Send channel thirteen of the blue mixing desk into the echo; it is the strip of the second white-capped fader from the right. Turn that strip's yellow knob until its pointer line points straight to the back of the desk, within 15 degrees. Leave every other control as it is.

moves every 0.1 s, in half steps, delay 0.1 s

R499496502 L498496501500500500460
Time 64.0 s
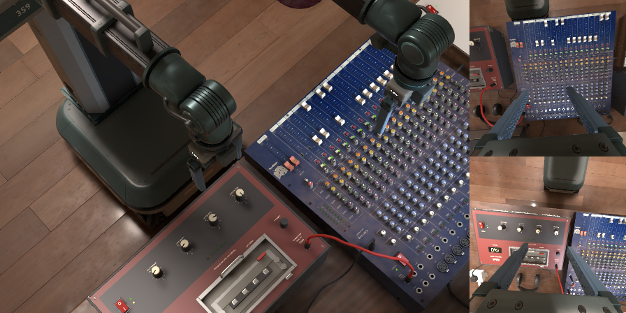C566 R479767359500600501572500570080e461704377 L564767388500600500571500571080e545704405

R495496506 L498496501499496496460
R489496512 L496496501496492493460
R478496519 L495494504494486487500
R472496525 L495492504490478482460
R467496531 L493490504489474478460
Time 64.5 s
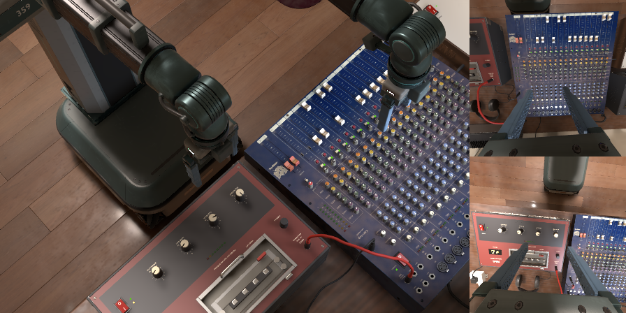C566 R476767362500600501572500570080e459704379 L564767388506600498565497576055e542704407

R467496531 L493488504489474478473
R467496531 L492486502489474478500
R467496531 L495484504489472476500
R468496532 L495482504489472476500
R468496532 L493480504489474478500
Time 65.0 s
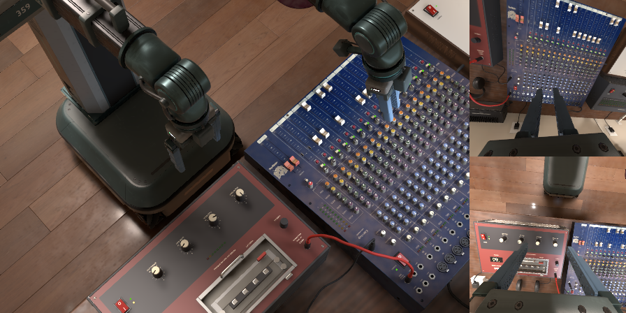C566 R468767370500600501572500570080e451704386 L562764389528596493544494590021e529704412

R467496531 L493478504489474478500
R467498531 L495476506489474476500
R467498531 L493474506489474476500
R467498531 L493472506489474478500
R467498531 L493470506489474478500
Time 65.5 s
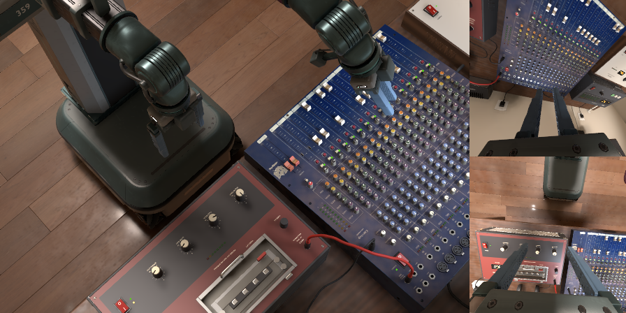C566 R460767377500600501572500570080e443704394 L561759390548587493521497598021e516704414

R467498531 L493468506489474478500
R468498532 L493466506491472478500
R468498532 L492466507491472478500
R473498527 L493468506490476480500
R479498521 L493474506491482484500
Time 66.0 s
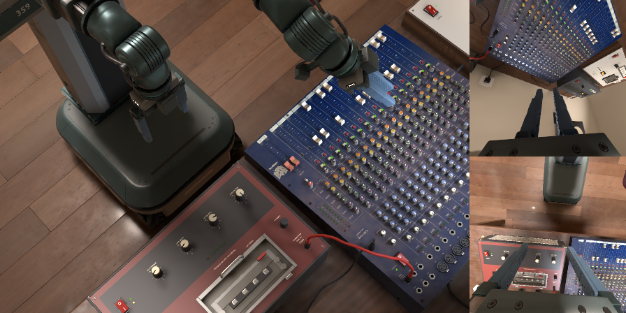C566 R452767385500600501572500570080e435704402 L559751391565576499497504600021e505704412

R486498515 L495482506495490491500
L497492503499496496500
L499496502
hold
hold
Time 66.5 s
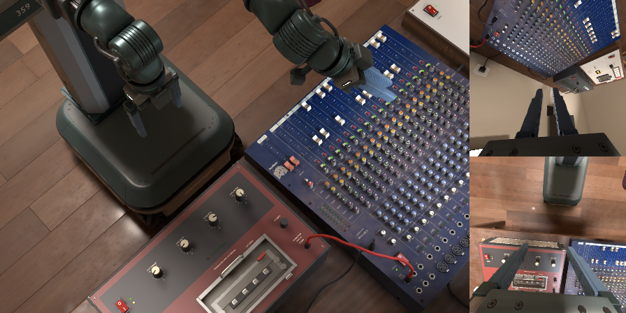C566 R450767387500600501572500570080e432704404 L559749391570572502490507599021e501704411

hold
hold
R497498503
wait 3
L499498502
R499504502e500508500 L499504502e500508500
R499514502e500516500 L499512502e500516500
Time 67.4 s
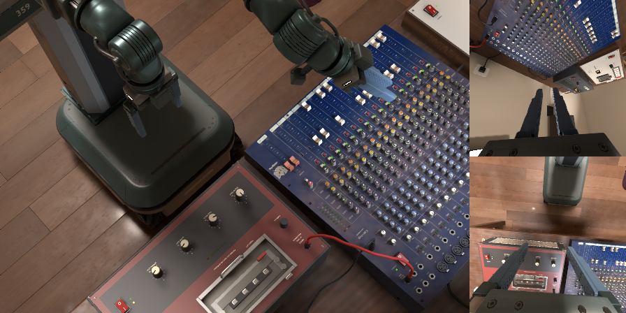C566 R450767387500600501572500570080e432704404 L559749391570572502490507599021e501704411

R499524502e500526500 L498522501e500526500
R499532502e500534500 L498530501e500534500
R499540502e500540500 L499540502e500540500
R499548502e500546500 L499548502e502546501
R498554501e500546500 L499554502e504546501
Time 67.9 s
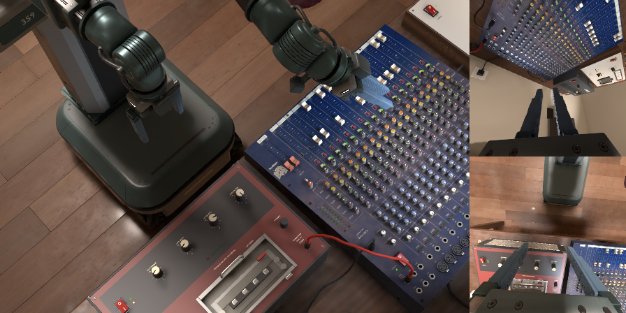C566 R450775388500600501572500570080e432711405 L559757391570572502490507599021e501711411

R498556501e500546500 L499554502e504546499
R498556501e500546500 L499552502e504546499
R499558502e500546500 L498552501e502546499
R499556502e500546500 L498550501e500546500
R499556502e500546500 L499548502e500546500
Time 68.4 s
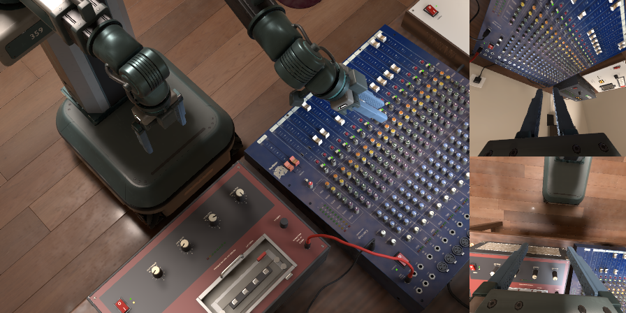C566 R450788387500600501572500570080e432723404 L559771391568573502490507599021e502723411

R499558502e500546500 L499550502e501546502
R499558502e500546500 L499552502e502546499
R501558502e500546500 L499552502e502546499
R500558500e500546500 L499550502e500546500
R498558501e500546500 L498550501e500546500
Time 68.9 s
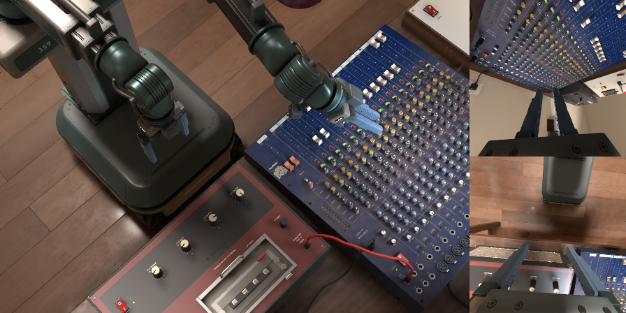C566 R450800388500600501572500570080e432736405 L559783391568573502490507599021e502736411

R498558501e498546501 L498550501e500546500
R499558502e500546500 L499550502e500546500
R499558502e500546500 L499550502e500546500
R499556502e500546500 L499548502e500546500
R499558502e500546500 L498550501e500546500
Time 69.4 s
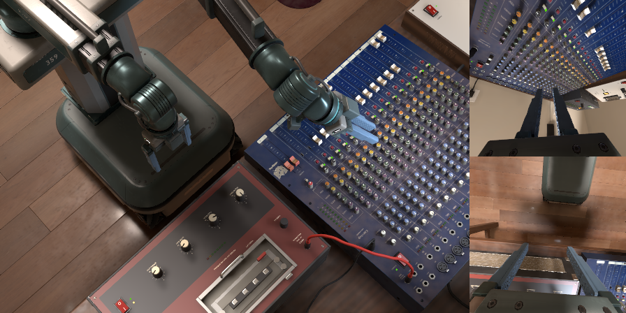C566 R450813388500600501572500570080e432748404 L559796391568573502490507599021e502748411

R499556502e500546500 L498548501e500546500
R498558501e500546500 L499550502e502546499
R498556501e500546500 L499550502e500546500
R498556501e500546500 L499550502e500546500
R501556502e500546500 L498548501e500546500
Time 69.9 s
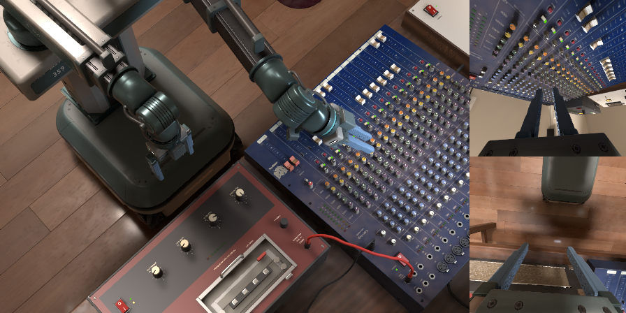C566 R450826388500600501572500570080e432763404 L559809392568573502490507599021e502763411

R501554502e500546500 L498548501e500546500
R499550502e500546500 L498544501e498546501
R498542501e498546501 L499536502e494546502
R498532501e500534500 L499526502e496534501
R499518502e500520500 L499516502e498520501
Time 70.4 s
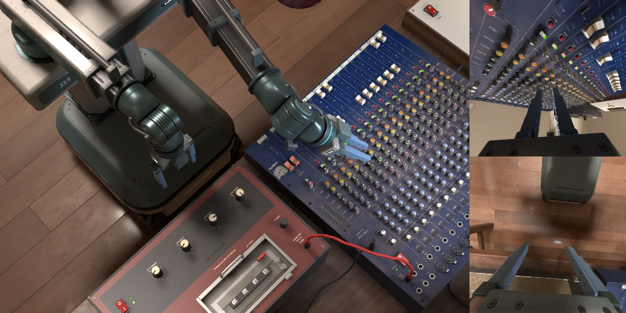C566 R450837387500600501572500570080e432773404 L559819392570572502490507599021e501773411

hold
hold
hold
hold
R500498500 L502502501499498504500
L506508500498498507500
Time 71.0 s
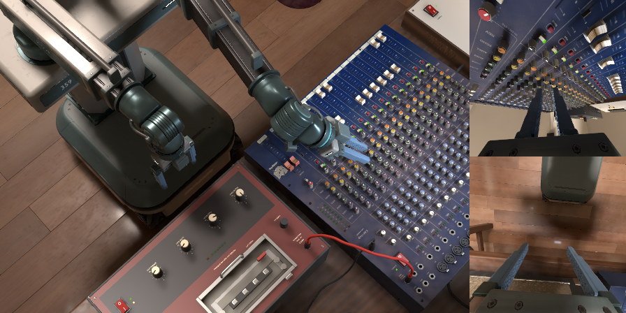C566 R450839388500600501572500570080e432776405 L559821392570572502490507599021e501776411

L506514498499498511500
L504516499500498513500
L502516499498500513500
L501514502497502511500
hold
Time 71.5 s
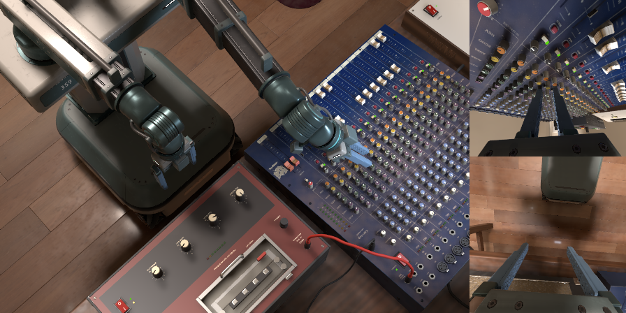C566 R450839388500600501572500570080e432776404 L560826391561579501489507599021e507776411

L498500501501500502500
L498498501
L498498501500500500480
hold
hold
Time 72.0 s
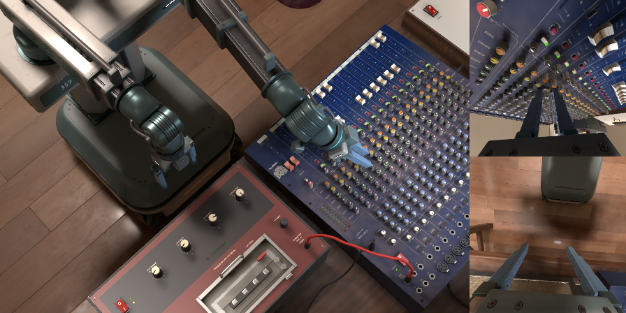C566 R450839387500600501572500570080e432776404 L560826391560580501489507599020e508776411

hold
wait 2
L500496500500504500500
L500496500500512500500
L500496500502522499500
L500496500502530499500
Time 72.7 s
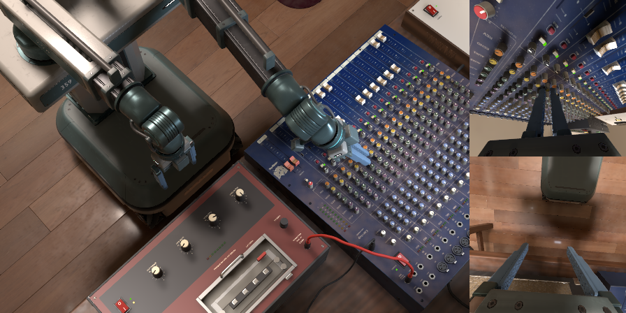C566 R450839388500600501572500570080e432776404 L560826391560580499492507599010e508776412

L499496498502536499500
L499496498502538499500
L499496498502538499500
L499496498502538499500
L499496498503538497500
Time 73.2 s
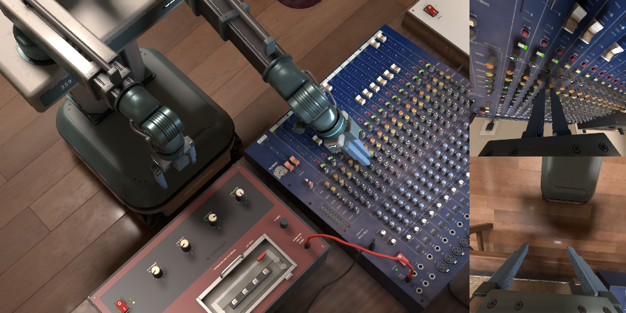C566 R450839388500600501572500570080e432776404 L560826391557580482523505597010e508776421

L499496498503538497500
L499496498503538497500
L499496498503538497500
L499496498503538497500
L498496501501538498500
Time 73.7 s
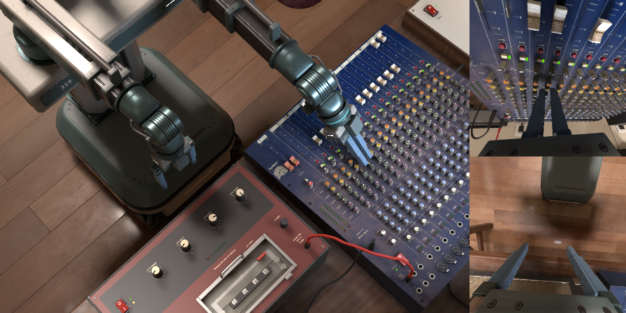C566 R450839388500600501572500570080e432776404 L560826390549580466555502584009e512776430

L498496501501538498500
L498496501503536497500
L498498501503536495500
L498498501503538495500
L498498501503538495500
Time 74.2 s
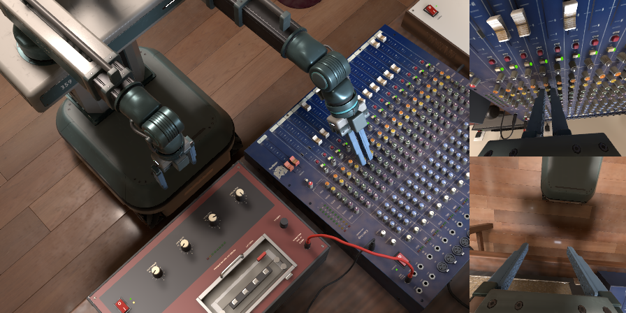C566 R450839388500600501572500570080e432776404 L560826390537580453580499561009e518776436

L498498501503538497500
L498498501501538498500
L498498501501538498500
L498498501501538496500
L498498501501538496500
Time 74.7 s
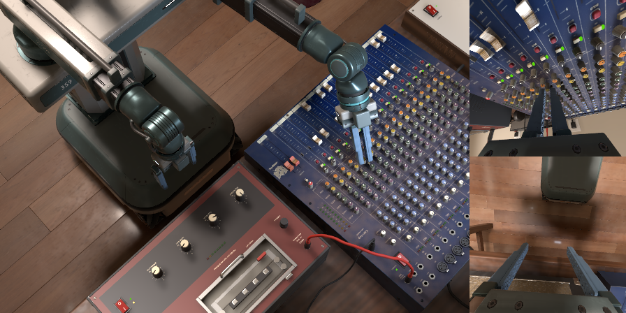C566 R450839388500600501572500570080e432776404 L559826389521580443595496530009e526776441

L498498501501538496500
L498498501501538496500
L498498501501534498500
L499498502501526498500
L501498502499516498500
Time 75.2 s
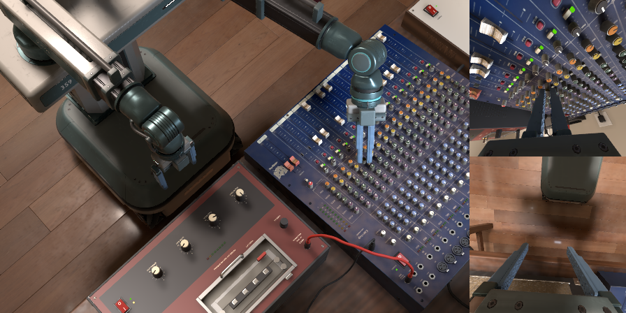C566 R450839388500600501572500570080e432776404 L558826389502580440600493494009e537776442

L501498502500508500500
hold
hold
L501498502500498500511
hold
hold
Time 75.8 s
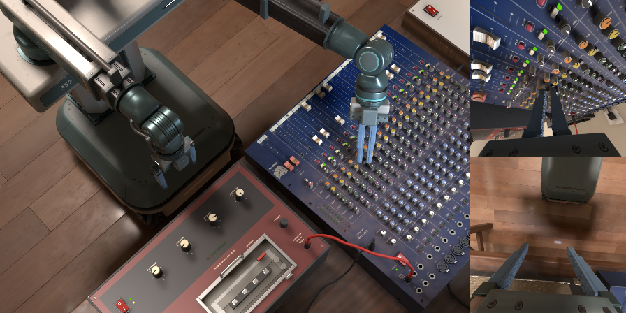C566 R450839388500600501572500570080e432776404 L558826389498580439599493489009e539776442

hold
L499498502502500499500
hold
L496496501500500500500
L496490501496500499500
L497482503490502501500
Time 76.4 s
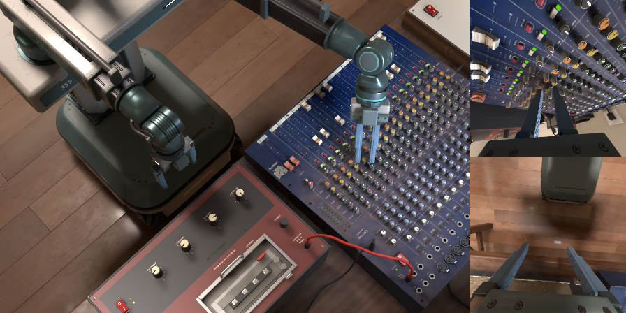C566 R450839388500600501572500570080e432776404 L559826389499579439599493489020e538776442

L497472505482502503500
L495462506478500502540
L489454512471494502540
L483448520470488503540
L476444526470484503540
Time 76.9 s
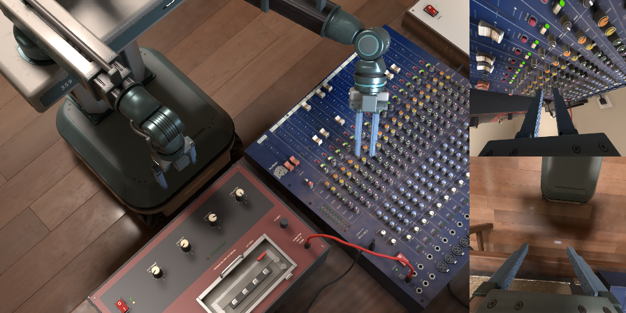C566 R450839388500600501572500570080e432776404 L557817392499565424600493494027e535776452

L473446529471480502540
L471448529473476502539
L470452532475474501500
L472456531479474500500
L475462528483476499500
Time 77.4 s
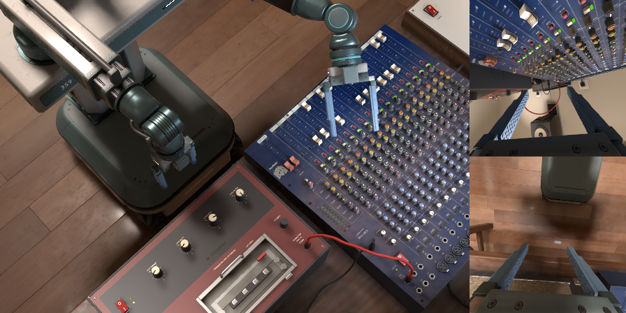C566 R450839388500600501572500570080e432776404 L550806398514547413599495513080e522776464

L479470521487480498500
L484476515489486499500
L490486509
hold
hold
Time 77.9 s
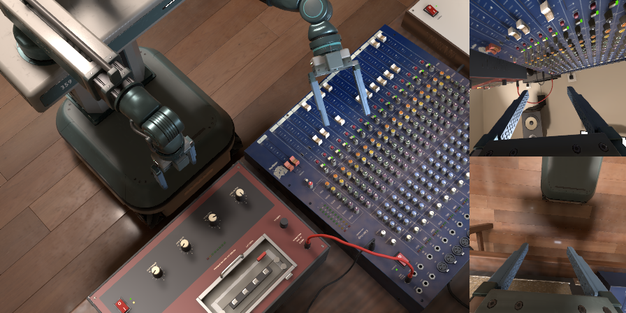C566 R450839388500600501572500570080e432776404 L546801403526539412596496526080e509776471

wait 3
L498496501
L496496501499498498500
hold
L498496501500500500500
hold
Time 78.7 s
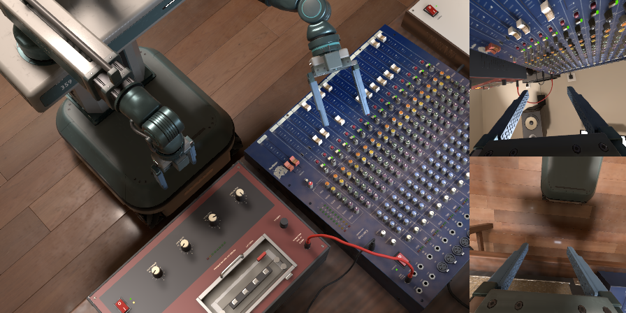C566 R450839388500600501572500570080e432776404 L546800402526539412596496527080e508776471

hold
hold
hold
hold
hold
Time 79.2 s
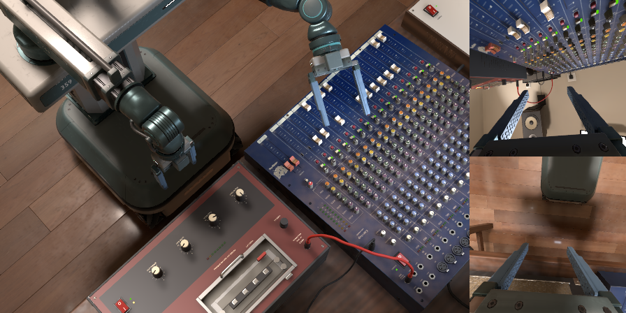C566 R450839388500600501572500570080e432776404 L546800402526539412596496527080e509776471

hold
hold
hold
hold
hold
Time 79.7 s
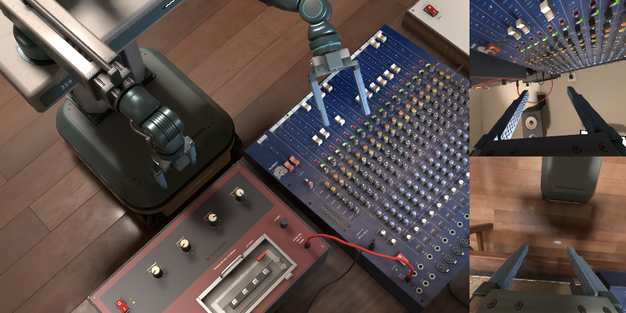C566 R450839388500600501572500570080e432776404 L546800402526539412596496527080e509776471

done
